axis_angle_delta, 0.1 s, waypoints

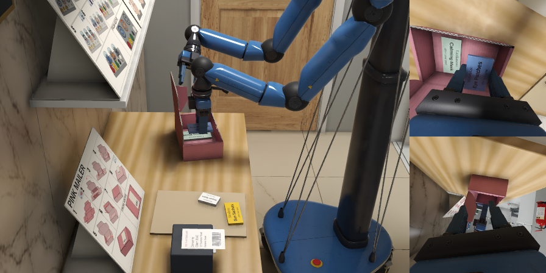R 567 -195 144, 21 79 -57, -93 -3 -37, 50. L 554 53 98, 0 0 -100, -2 100 0, 51. Base. Camera 795 1629 1061, -13 -83 -53, -99 15 1

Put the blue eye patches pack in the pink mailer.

right position: 0.1 0.0 -0.1
left position: 0.0 -0.1 -2.5; rotation: 0.96 -0.19 -0.21 0.3; gripper: 4.3
base: 0.0 0.0 0.0
